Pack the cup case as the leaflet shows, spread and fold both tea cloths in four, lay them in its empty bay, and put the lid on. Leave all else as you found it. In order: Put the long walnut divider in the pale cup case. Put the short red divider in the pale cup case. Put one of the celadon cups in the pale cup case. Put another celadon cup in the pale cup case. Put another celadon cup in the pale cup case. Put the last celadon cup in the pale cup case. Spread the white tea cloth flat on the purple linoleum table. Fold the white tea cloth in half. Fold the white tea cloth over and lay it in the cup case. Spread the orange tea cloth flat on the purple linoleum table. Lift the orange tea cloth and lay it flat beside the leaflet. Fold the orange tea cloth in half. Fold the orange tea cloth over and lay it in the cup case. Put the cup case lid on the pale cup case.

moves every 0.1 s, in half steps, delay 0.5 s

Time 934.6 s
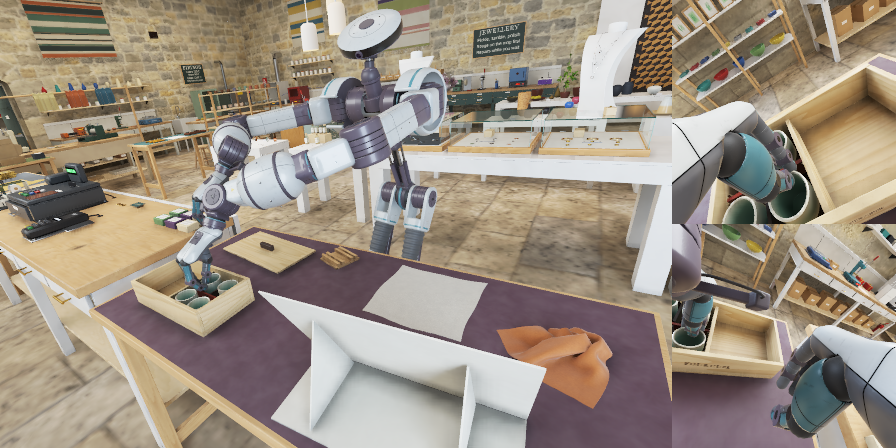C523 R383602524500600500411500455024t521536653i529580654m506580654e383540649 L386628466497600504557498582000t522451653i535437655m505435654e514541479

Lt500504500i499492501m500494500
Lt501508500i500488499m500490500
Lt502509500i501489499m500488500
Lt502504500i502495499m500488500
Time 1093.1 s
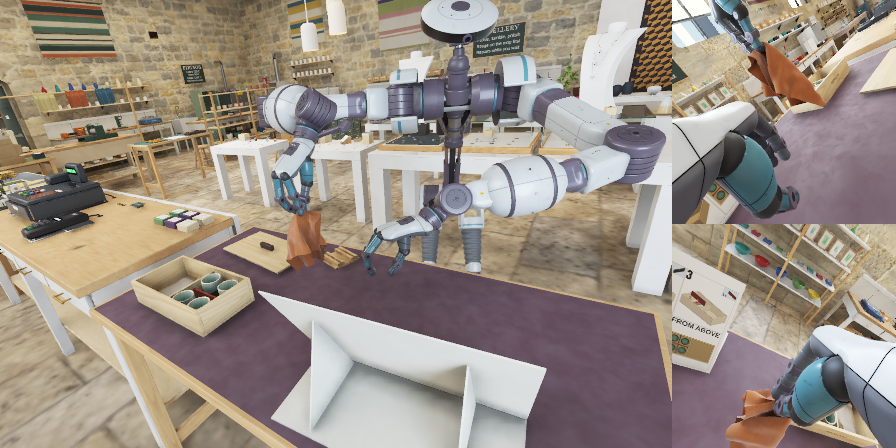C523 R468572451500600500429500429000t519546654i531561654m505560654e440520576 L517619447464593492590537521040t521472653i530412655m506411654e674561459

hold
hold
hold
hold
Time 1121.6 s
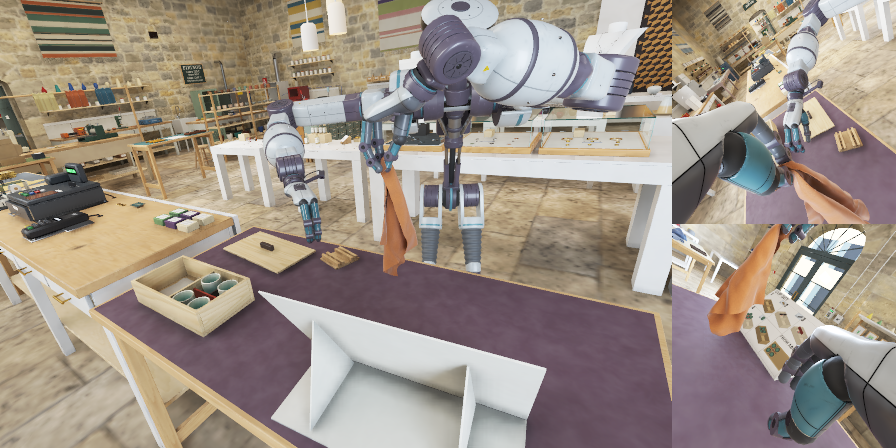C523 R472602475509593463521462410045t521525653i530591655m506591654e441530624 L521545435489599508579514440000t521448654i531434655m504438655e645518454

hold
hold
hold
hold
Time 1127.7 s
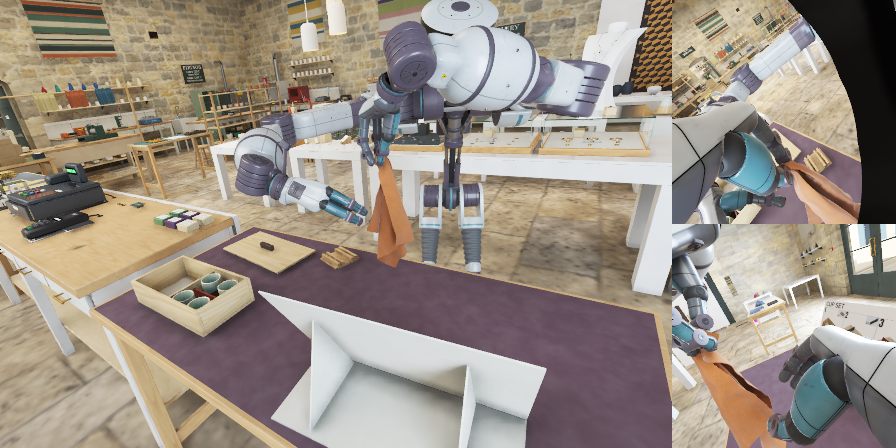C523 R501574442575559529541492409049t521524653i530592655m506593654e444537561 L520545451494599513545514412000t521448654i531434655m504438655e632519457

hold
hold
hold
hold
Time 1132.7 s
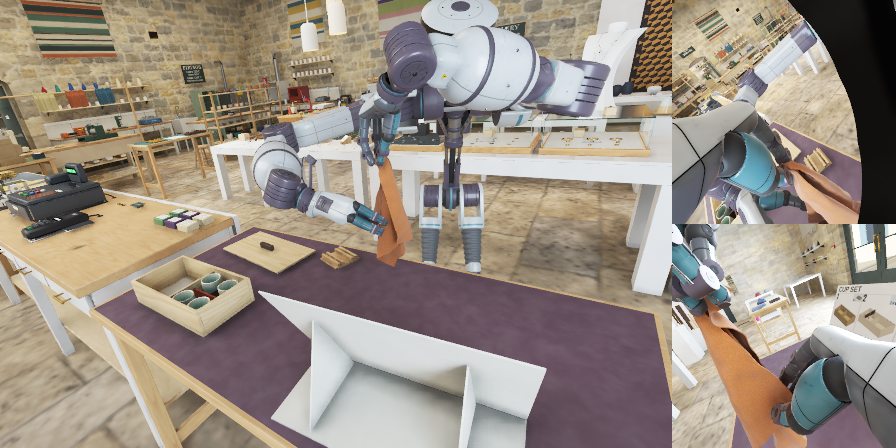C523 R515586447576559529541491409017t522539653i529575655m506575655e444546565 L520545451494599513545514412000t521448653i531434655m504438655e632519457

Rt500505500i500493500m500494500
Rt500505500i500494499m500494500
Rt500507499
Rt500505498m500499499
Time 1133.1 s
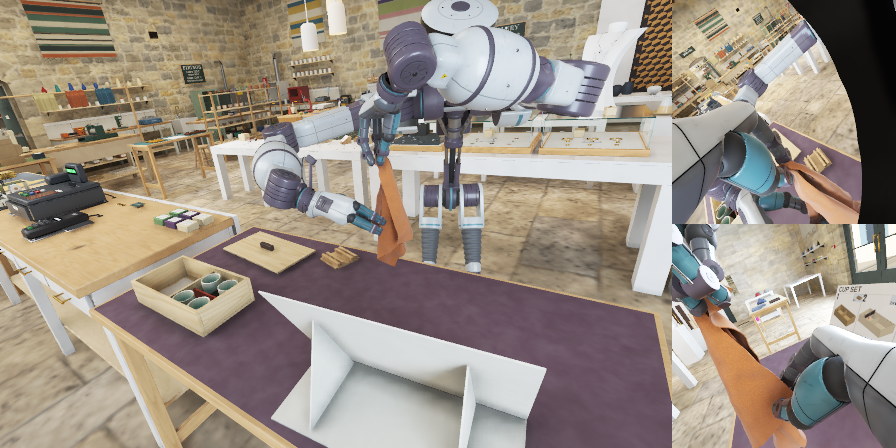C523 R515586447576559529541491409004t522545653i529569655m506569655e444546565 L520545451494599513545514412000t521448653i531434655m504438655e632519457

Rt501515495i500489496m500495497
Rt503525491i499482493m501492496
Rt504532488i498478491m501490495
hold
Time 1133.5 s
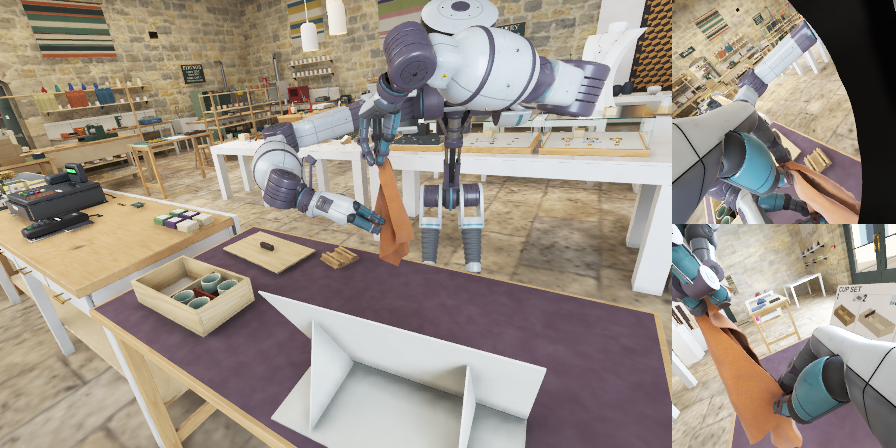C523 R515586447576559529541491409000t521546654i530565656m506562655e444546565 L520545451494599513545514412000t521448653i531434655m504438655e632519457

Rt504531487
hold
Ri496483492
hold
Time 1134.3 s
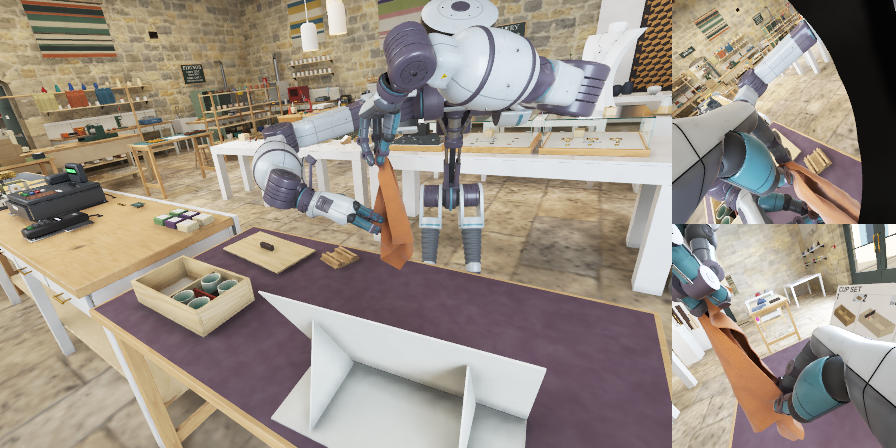C523 R515586447576559529541491409000t521549654i532560654m506560655e444546565 L520545451494599513545514412000t521448653i531434655m504438655e632519457

hold
hold
hold
hold
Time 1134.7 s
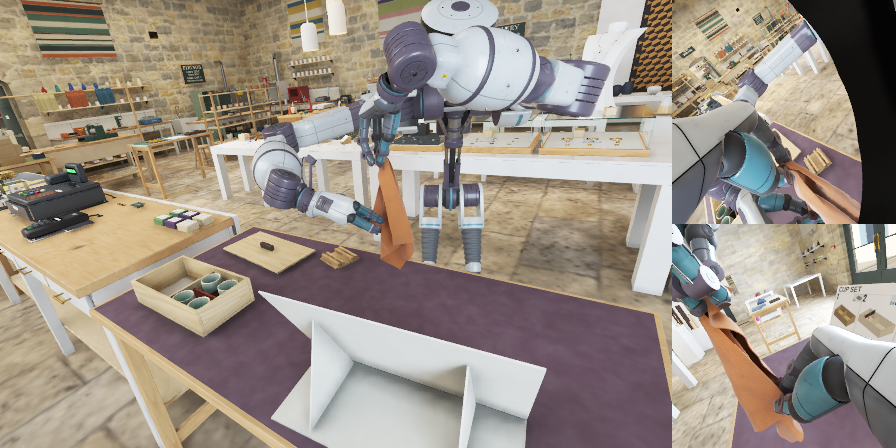C523 R515586447576559529541491409000t520548654i531560654m506560654e444546565 L520545451494599513545514412000t521448653i531434655m504438655e632519457

hold
hold
hold
hold
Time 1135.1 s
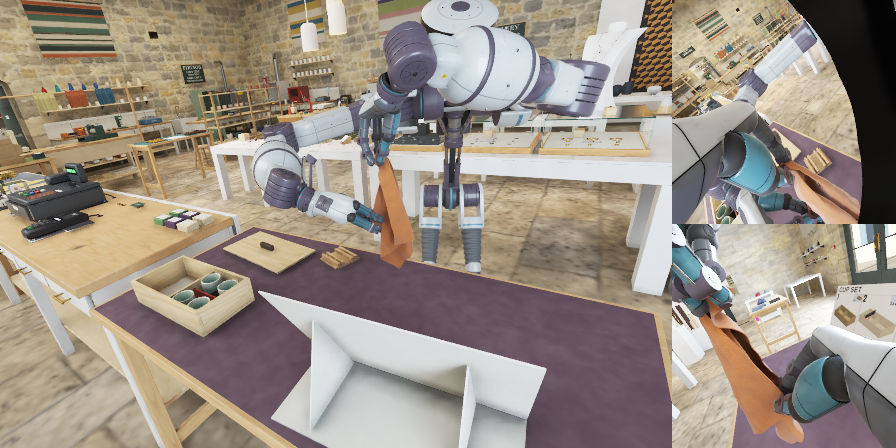C523 R515585448576559529541491409000t520548654i531560654m506560654e444546565 L520545451494599513545514412000t521448653i531434655m504438655e632519457

hold
hold
hold
hold
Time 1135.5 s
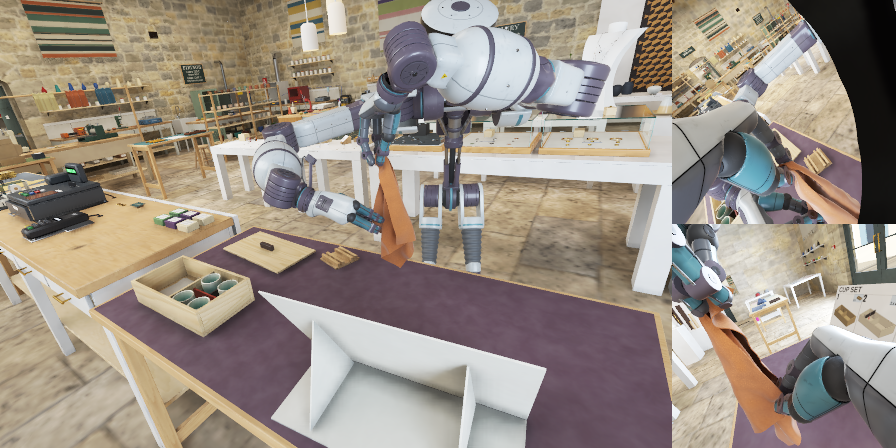C523 R515585448576559529541491409000t520548654i531560654m506560654e444546565 L520545451494599513545514412000t521448653i531434655m504438655e632519457

hold
hold
hold
hold
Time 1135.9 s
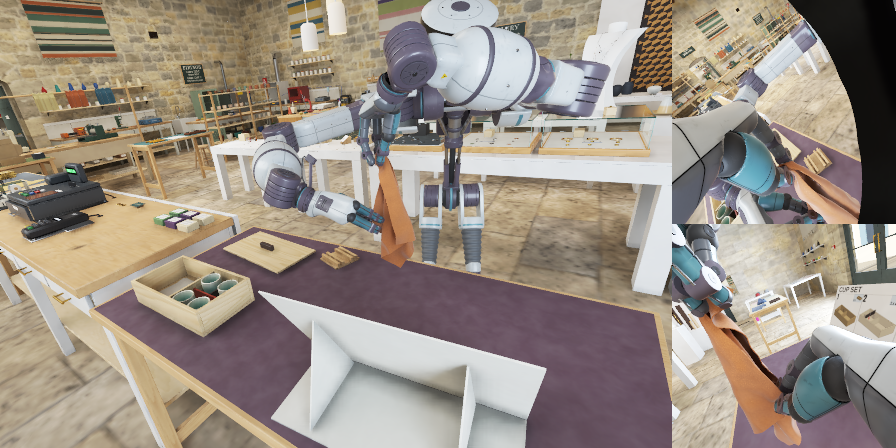C523 R515585448576559529541491409000t520548654i531560654m506560654e444546565 L520545451494599513545514412000t521448653i531434655m504438655e632519457

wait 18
R507500504501504504500 L521502494499492498500
R517500508500506508500 L542504488499484498500
R525498510501508512500 L560504484499478498500e585504485
R531498508502510514500 L565504486500478500500e590502488
R530498511500512515500 L566506484500476500500
R528496511499512513500 L564508485499474498500
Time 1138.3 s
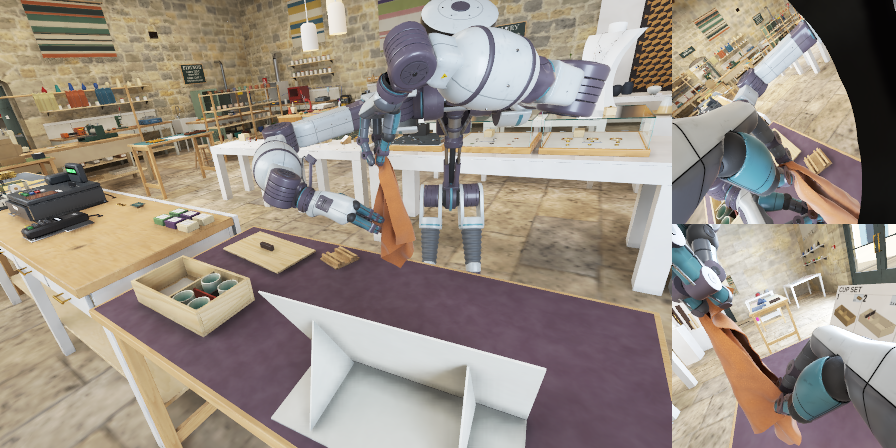C523 R515585448576559529541491409000t520548654i531560654m506560654e444546565 L520545451494599513545514412000t521448653i531434655m504438655e632519457

R530496511499512513500 L564512485501472498500
R532494510500512515500e494468510 L566514482501472498500e594504503
R536492511500512516500 L571516480499472498500e597500507
R540490510500514516500 L574514482499472498500e596500511
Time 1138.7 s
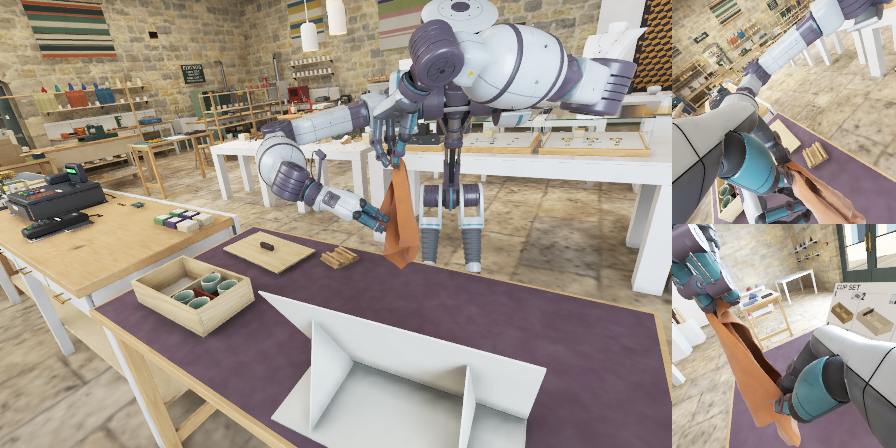C523 R519586449573564525537495407000t520548654i531560654m506560654e443543568 L530546448493599511557513419000t521448653i531434655m504438655e646520454

R542490511502514516500 L574518484501470498500e595506513
R544486509500514516500 L572518482501468498500e594504518
R544488509501514518500 L572522482499468498500e593504522
R548488508501514518500 L572522482499468498500e590502525
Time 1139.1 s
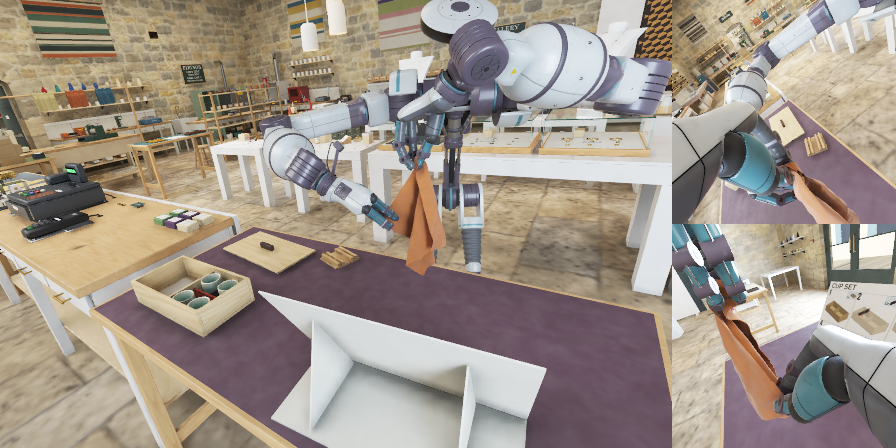C523 R525585451568570519529498404000t520548654i531560654m506560654e442538571 L543549445493599510571512431000t521448653i531434655m504438655e665522453

R550486507501514518500 L572520484499468498500e588500528
R552486507501514518500 L572522484499468498500e585500531
R553484504501514518500 L571522485499466498500e582500534
R555482504501514518500 L569520485499466498500e578496537
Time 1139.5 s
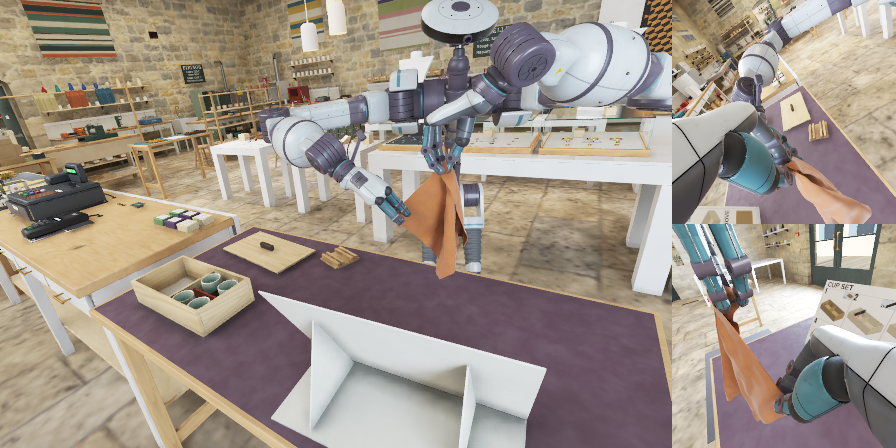C523 R533583452562578514520502402000t520548654i531560654m506560654e441532571 L558552441493599508585510448000t521448653i531434655m504438655e685522456

R555488506501516518500 L569526487501466498500e575498538
R557486503501516518500 L569524487501466496500
R558486501501514518500 L567520488499466496500
R560486500501514518500 L566522490499468498500
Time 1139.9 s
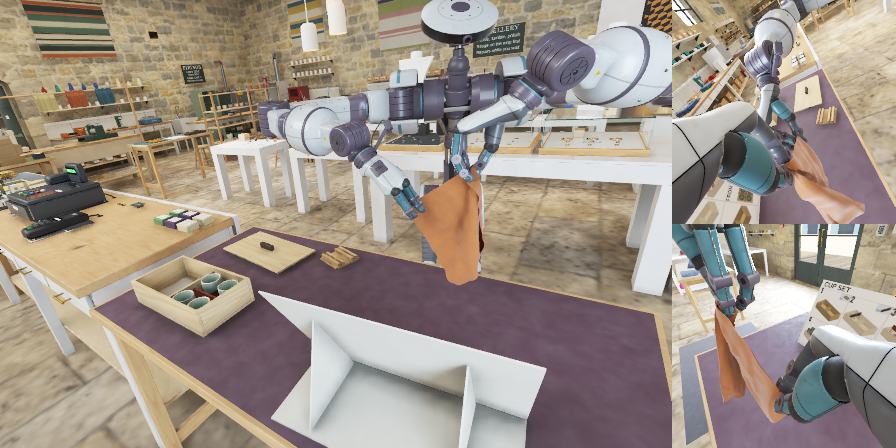C523 R543581454553585509509505401000t520548654i531560654m506560654e442526566 L572557437493600506594508468000t521448653i531434655m504438655e703522461

R560488500501514518500 L564524491499468498500
R560486500501514518500e548464418 L562520491499468496500e555494541
R560488500501514518500e554460417 L559518490499468496500e550490540
R560490500501514518500e560462417 L558518492499468498500e548494539
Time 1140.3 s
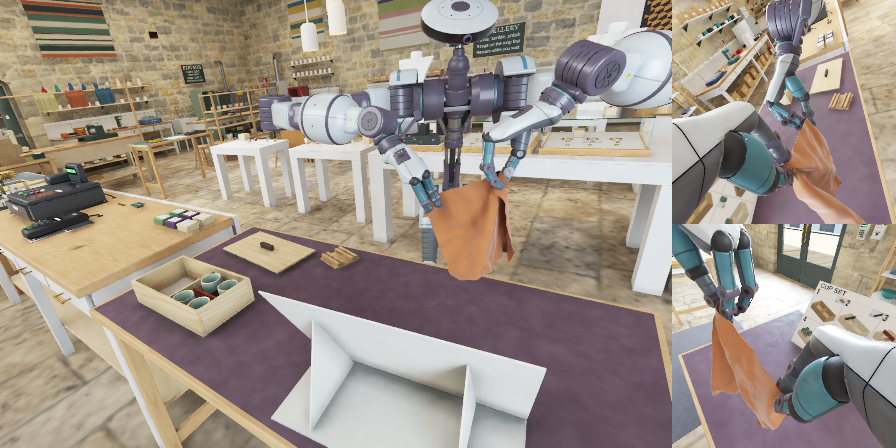C523 R554578454542590504498506400000t520548654i531560654m506560654e446520556 L586561434494600504600506492000t521448653i531434655m504438655e719522468

R560494500503514518500e565466418 L556518493499470498500e545498537
R558494499503514518500e571466418 L556516493499470496500
R555494497500514516500e574468424 L554514493499470496500
R555496497500512516500e572466430 L550514495499472498500
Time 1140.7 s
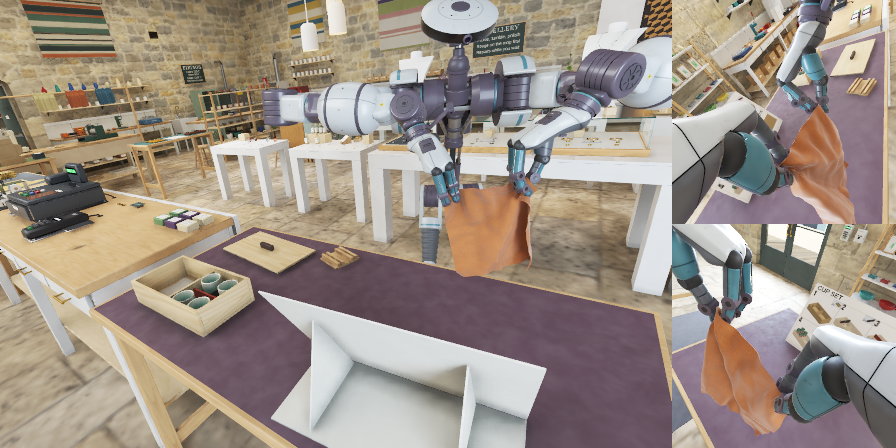C523 R565576453531595501487506401000t520548654i531560654m506560654e453515541 L599566431495600503599504515000t521448653i531434655m504438655e731522476

R553496498500512516500 L548510495498474499500
R551496496502512516500 L546512496499474498500
R549500497502510514500 L545512496499474496500
R546498496501510512500 L542508495499476496500
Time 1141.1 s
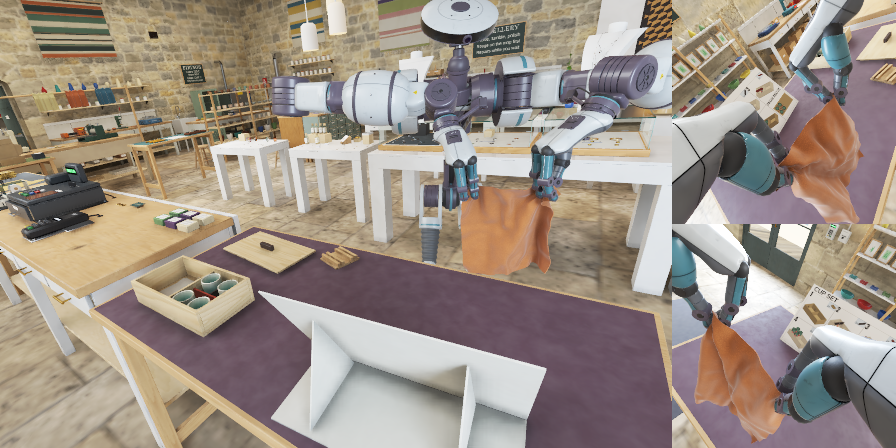C523 R577574453520598500477505403000t520549654i531560654m506560654e466508524 L611569430497600501593502536000t521448653i531434655m504438655e741521484

R543500497501510512500e571476456 L538506496499478498500
R537500498501508512500 L534506497499480498500
R525500499 L523502500
R510498499499502502500
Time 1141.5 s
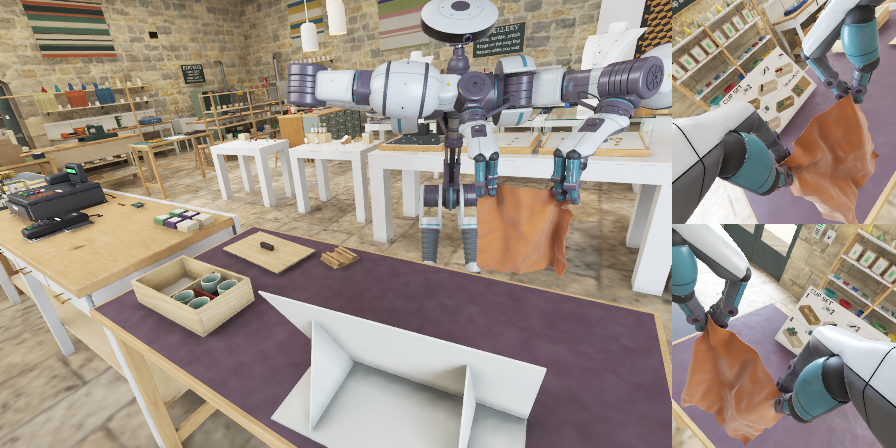C523 R587573452510600499468503405000t520549654i531560654m506560654e481502510 L621572428498600500584501554000t521448653i531434655m504438655e748521491

hold
hold
hold
L502500499500498500500
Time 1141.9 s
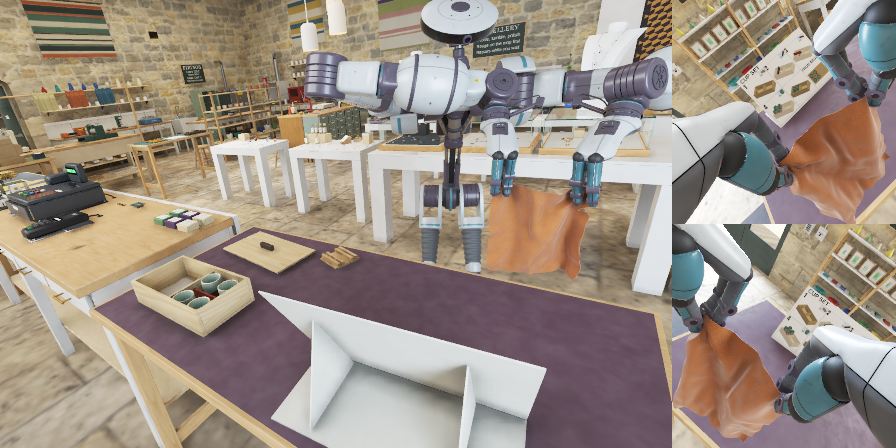C523 R595574451501600500462501408000t520549654i531560654m506560654e494498501 L630574427500600500575500567000t521448653i531434655m504438655e752522496

L502500499
hold
hold
hold
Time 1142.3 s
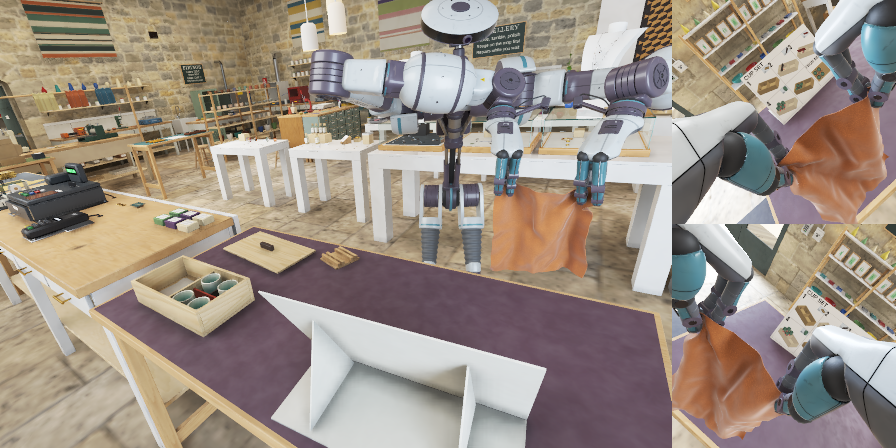C523 R596573451500600500461500408000t520549654i531560654m506560654e496497500 L631574427500600500574500568000t521448653i531434655m504438655e753522496

hold
hold
hold
hold
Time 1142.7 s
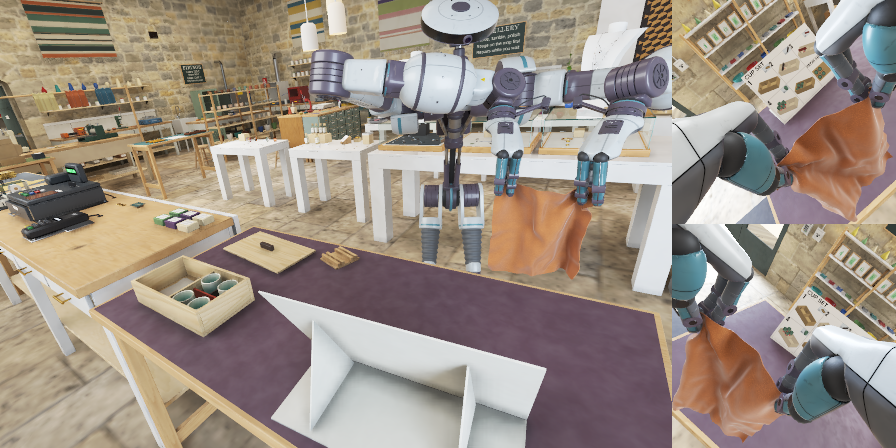C523 R597573451500600500461500408000t520549654i531560654m506560654e496497500 L631574427500600500573500568000t521448653i531434655m504438655e753522496

hold
hold
hold
hold
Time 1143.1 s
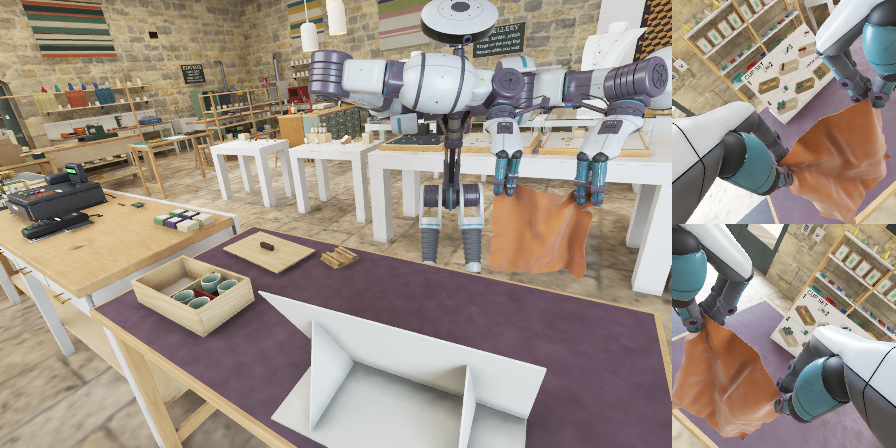C523 R596573451500600500461500408000t520549654i531560654m506560654e496498500 L631574427500600500573500568000t521448653i531434655m504438655e753522496

hold
hold
hold
hold
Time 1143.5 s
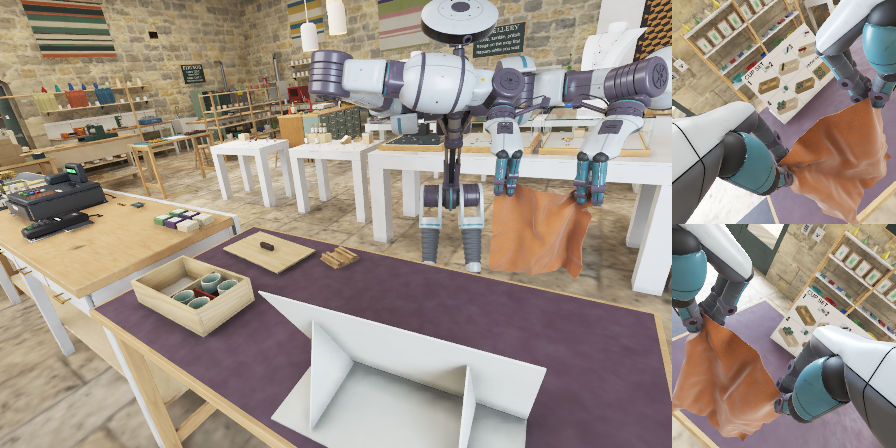C523 R597573451500600500461500408000t520549654i531560654m506560654e496498500 L631574427500600500573500568000t521448653i531434655m504438655e753522496

hold
hold
hold
hold
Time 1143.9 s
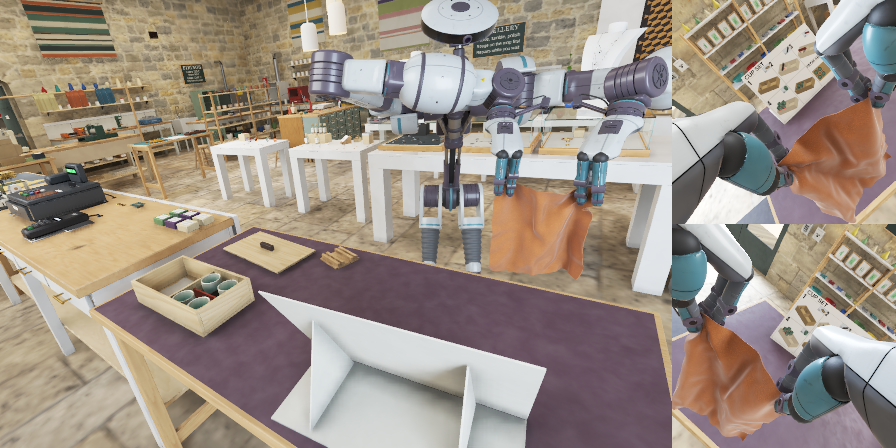C523 R597573451500600500461500408000t520549654i531560654m506560654e496498500 L631574427500600500573500568000t521448653i531434655m504438655e753522496

hold
hold
hold
hold
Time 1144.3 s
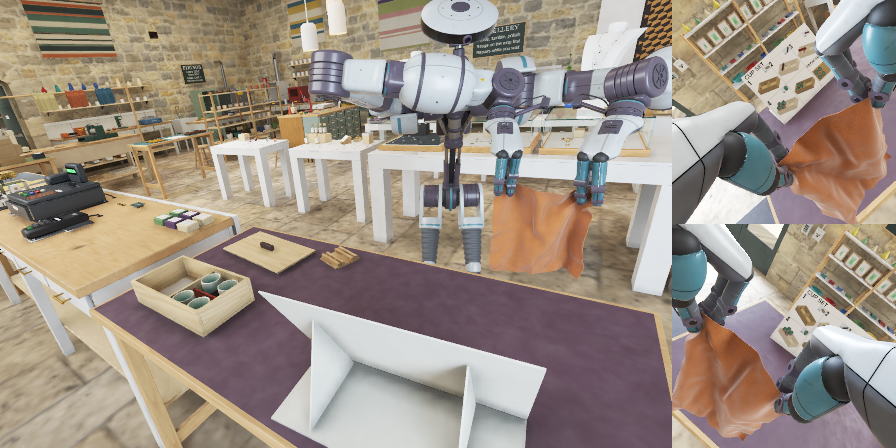C523 R597573451500600500461500408000t520549654i531560654m506560654e496498500 L631574427500600500573500568000t521448653i531434655m504438655e753522496

hold
hold
hold
hold
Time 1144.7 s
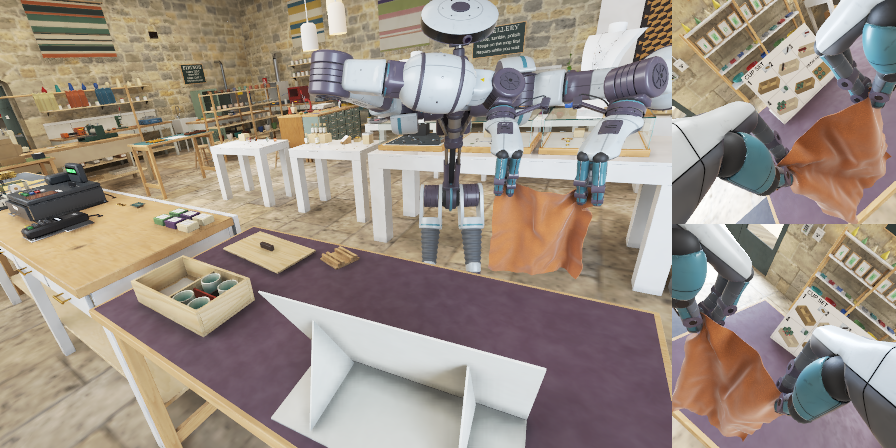C523 R597573451500600500461500408000t520549654i531560654m506560654e496498500 L631574427500600500573500568000t521448653i531434655m504438655e753522496

hold
hold
hold
hold
hold
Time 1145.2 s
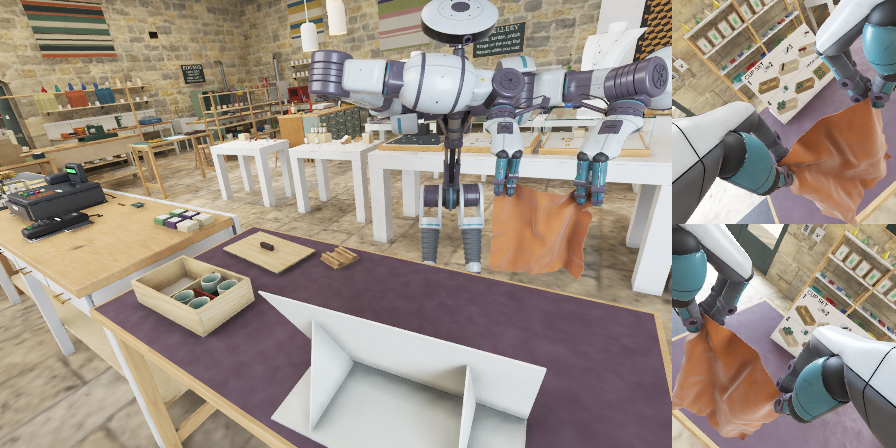C523 R597573451500600500461500408000t520549654i531560654m506560654e496498500 L631574427500600500573500568000t521448653i531434655m504438655e753522496

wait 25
R525510531500506500500 L525510522500502500500
R547522560500512500500e554500471 L549520543500504500500
R565530578501514502500 L567528556500506500500
R564532574501514502500 L565532555501506502500
R550554561501510502500 L551554544
R530572542500506500500e552540469 L533572530502502499500
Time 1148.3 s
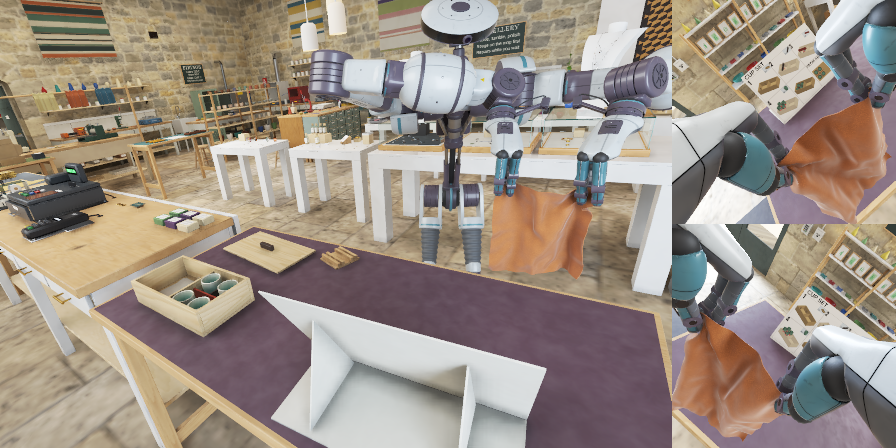C523 R597573451500600500461500408000t520549654i531560654m506560654e496498500 L631574427500600500573500568000t521448653i531434655m504438655e753522496

R515586523e535544476 L517584516
R503590510e524550483 L507588504
R489582489e500548492 L492582486
R473570470e480540501 L476572467e473510455
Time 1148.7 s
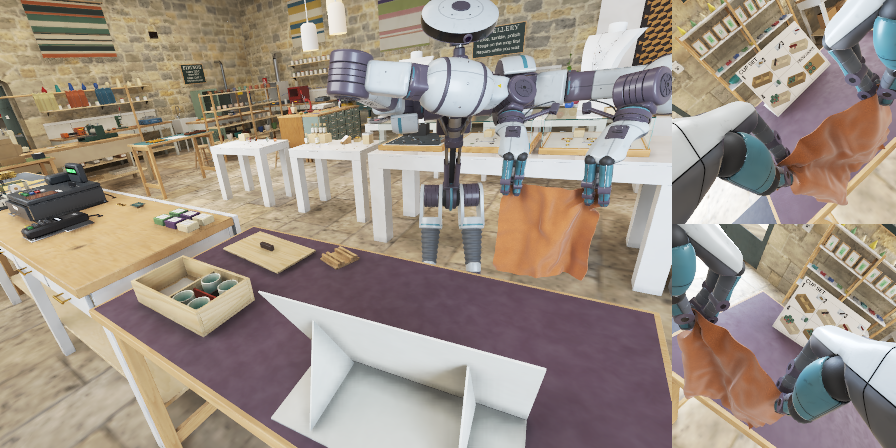C523 R609580466500600500452500412000t520548654i531560654m506560654e508499493 L644580438500600500576501565000t521448653i531434655m504438655e762525509

R457556450e461528511 L459558449e462508436
R447542436e455518517 L449542435e453508428
R442536431e451514520 L444536432e448512425
R444532430501500498500e451514520 L444532432e443512428
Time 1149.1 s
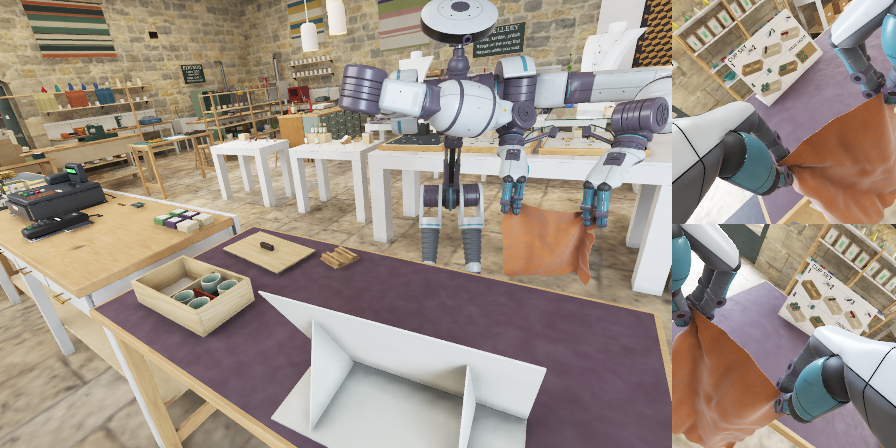C523 R612597470500600500451500413000t520548654i531560654m506560654e516508488 L647597440500600500576500565000t521448653i531434655m504438655e765529515

R444528432503500497500e452512521 L446528432501500498500e438510426
R444522430503500497500e454510523 L446524430503500495500e432508425
R443522428505500496500e458512522 L443522428503500495500e429508428
R443520427505500496500e462510521 L441520427503500495500e425508431
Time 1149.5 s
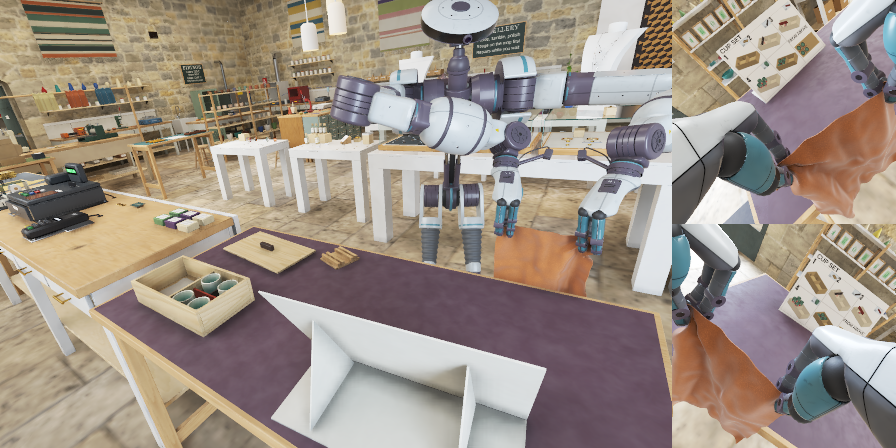C523 R603608460500600500451500413000t520549654i531560654m506560654e510514489 L639608430500600501576499565000t521448653i531434655m504438655e758531503

R441520427505502495500e465512518 L441522429503500495500e424508434
R443518428505502495500e469512517 L443520428503500495500
R443520428505500496500e475514513 L443520428503500495500
R446522430505500496500e480514512 L443522428502500493500
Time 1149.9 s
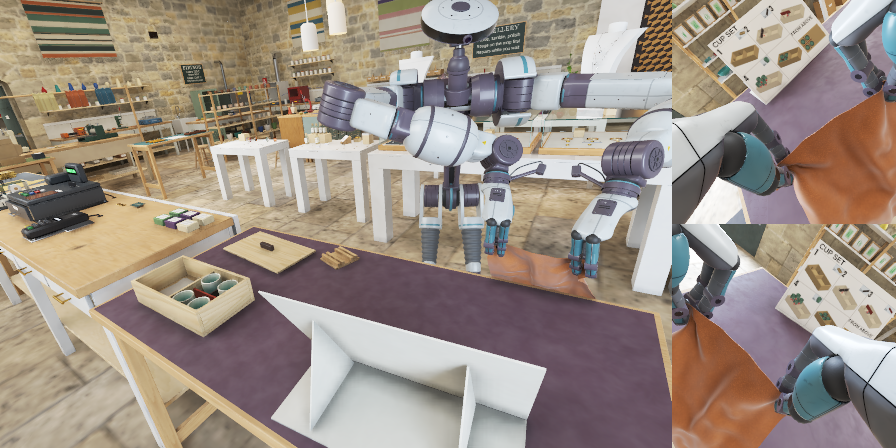C523 R592614446501600503451503413000t520549654i531560654m506560654e501517494 L627614416502600503576496565000t521448653i531434655m504438655e745533488

R444532432507500494500e484522509 L447532434504500493500
R447532434509500494500e488522508 L447532434506498492500
R449536435509500494500e496526501 L449536435506498492500
R452536437509500494500e501528498 L450538437506500490500
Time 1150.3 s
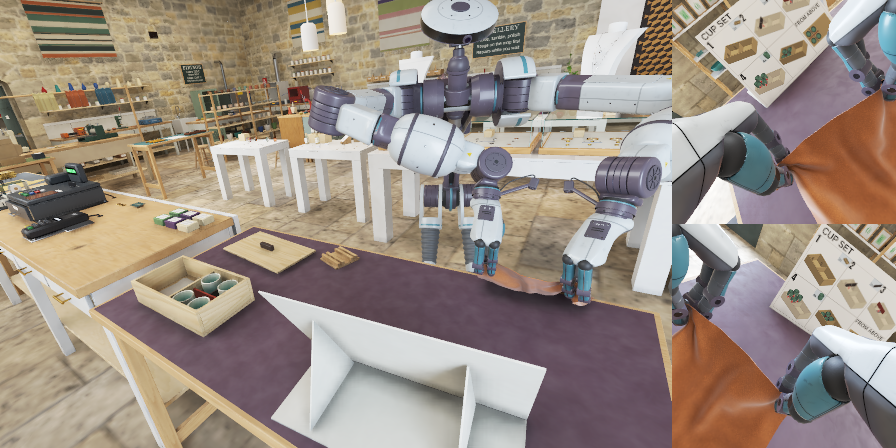C523 R580618432504600508451509413000t520549654i531560654m506560654e494519497 L615618402506600506576491564000t521448653i531434655m504438655e729535475

R452538437509500494500e505532496 L452540437506500490500
R452538438509500494500e509532495 L450540437506500490500
R459536447507500496500 L457536448504500493500
R469536461505500496500 L467538463502500493500
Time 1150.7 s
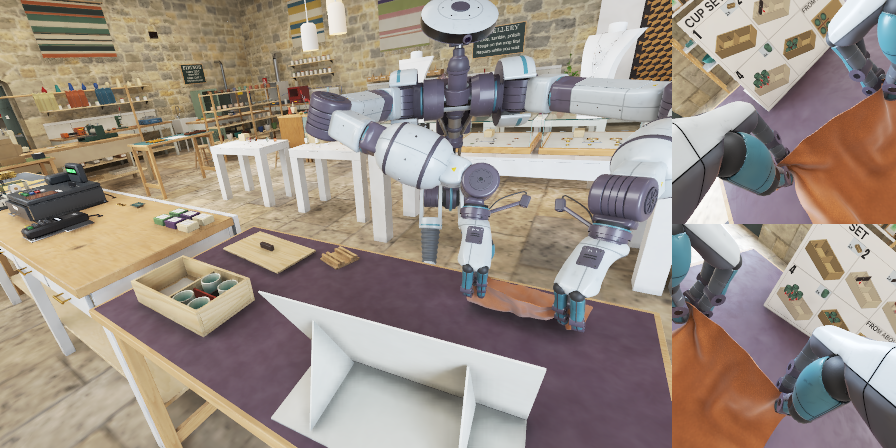C523 R568624418507599514451516414000t520549654i531560654m506560654e491523499 L604624389511599511575484564000t521448653i531434655m504438655e710537464

R477534469503500497500 L477534469501500496500
R481528474503502497500 L482530474501500496500
R488518485 L489520484
hold
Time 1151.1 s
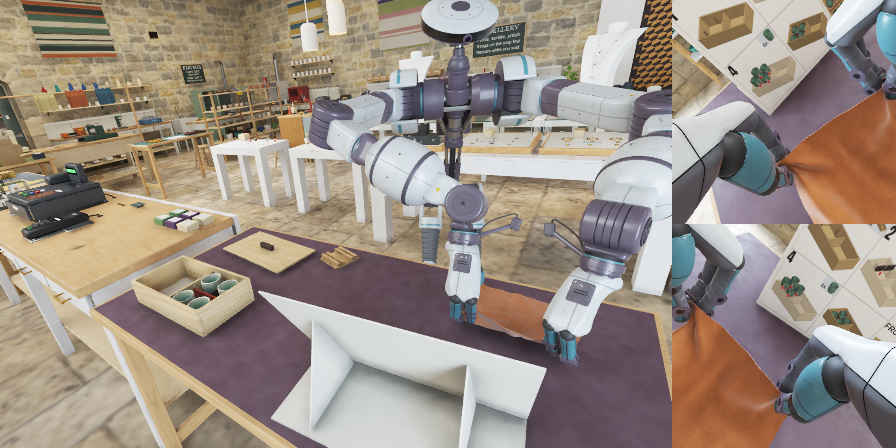C523 R558632406511597521452524415000t520549654i531560654m506560654e492529498 L594632376517597516574476563000t521447653i531434655m504438655e688542457

R500500500
hold
R502500501
hold
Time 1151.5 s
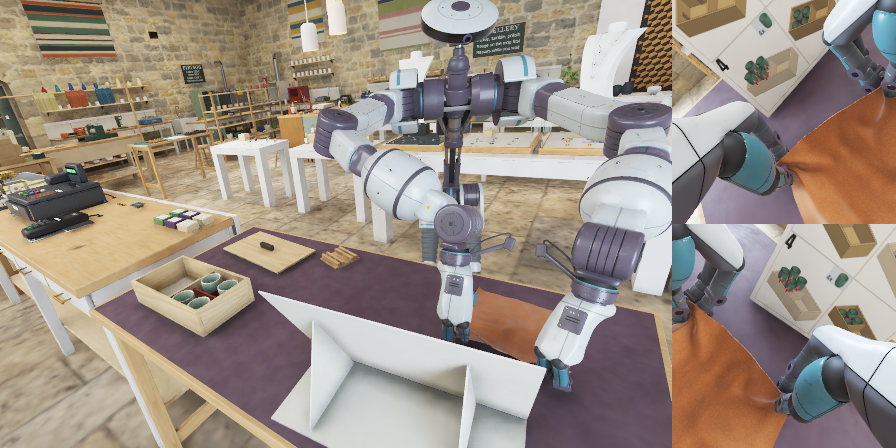C523 R553639400514596524452528417000t520549654i531560654m506560654e495535497 L589639370521596518573472562000t521447653i531434655m504438655e673548456

hold
R502500499
hold
hold
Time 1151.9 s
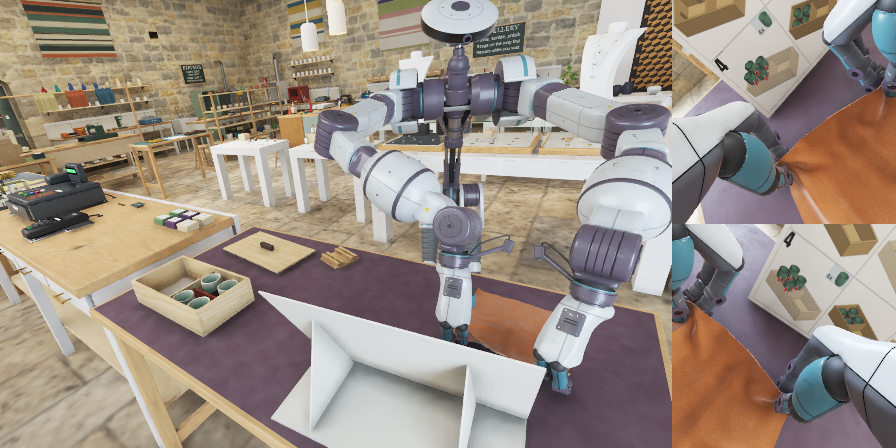C523 R553639400514596524452528417000t520549654i531560654m506560654e495536497 L589639370521596518573473562000t521447653i531434655m504438655e671548455

hold
hold
hold
hold
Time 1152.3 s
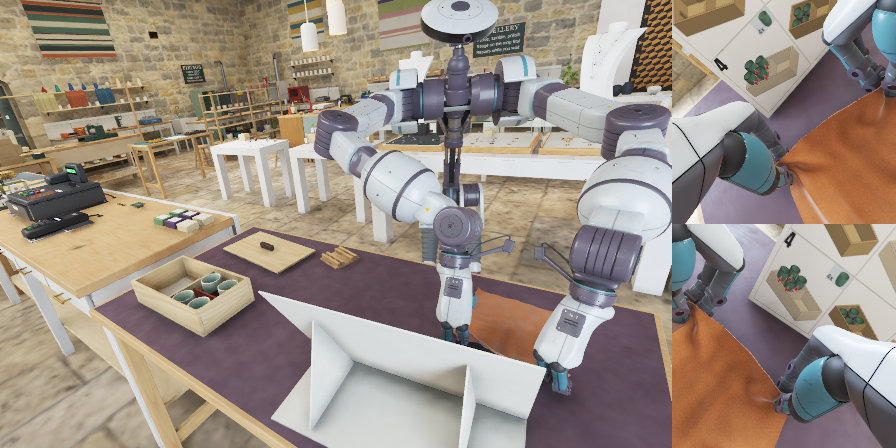C523 R553639400514596524452528417000t520549654i531560654m506560654e495536497 L589639370521596518573473562000t521447653i531434655m504438655e671548455

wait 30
Rt504529489i497485494m501493496 Lt503474489i498518492m503510495
Rt503516494i499497499m500501498 Lt502487494i498508496m502501497
Rt502495499i500510501m500514500 Lt501507499i498493499m502489499
Rt503485500i502517501m500520500 Lt500518500i498486500m501486500
Rt502483500i501519499m500519500 Lt501521501i499484500m501482500
Rm500511500 Lt500515501i500489500m500488500
Rt500495500i501506499m500503500 Lt500505500i500496500m500494500
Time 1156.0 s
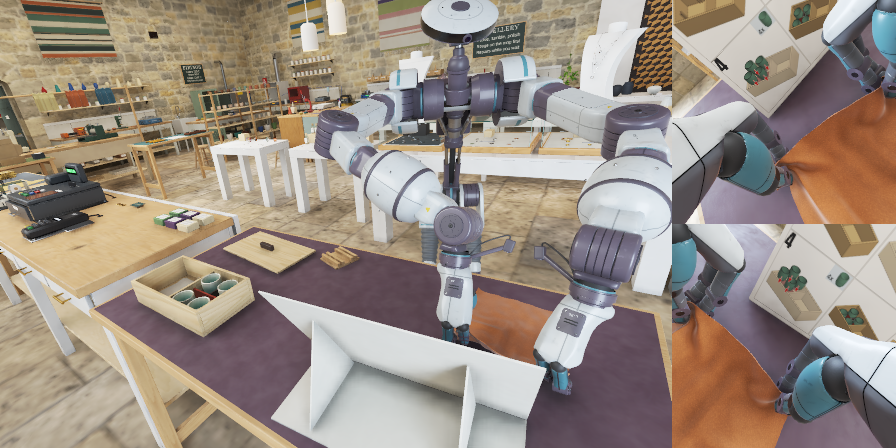C523 R553639400514596524452527417000t520549654i530561654m506560654e495536497 L589639370521596518573473562000t521447653i531434655m504438655e671548455

Ri500501500
R498500499497500503500t500501500 L499500496497500503500
R490500494484500509500 L499502488489500511500
R482500488473500516500e487484506 L501502479481500522500
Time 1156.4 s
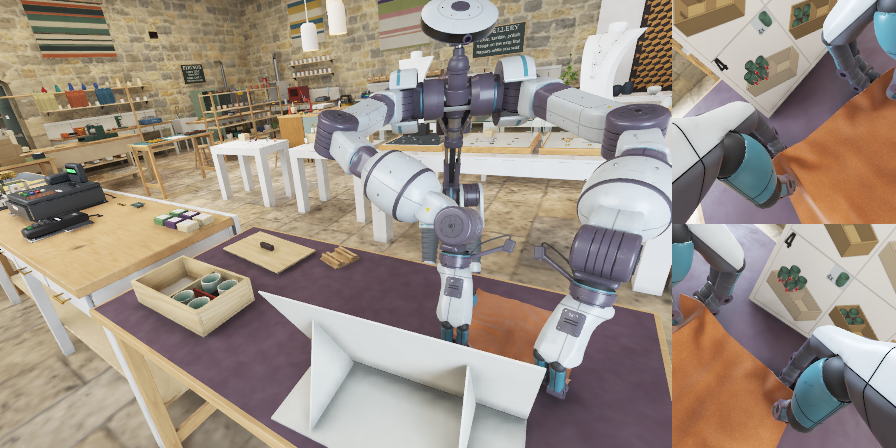C523 R553639400514596524452528417020t521538653i529577655m506579654e495536497 L589639370521596518573473562019t521461653i530421655m506423655e671548455

R475500484469500517500e487486506 L501500473480500524500
R472500481473500514500e491494505 L500500469481500522500
R466500476478500512500 L496498462484500517500
R465494477482500509500 L494500462487500514500
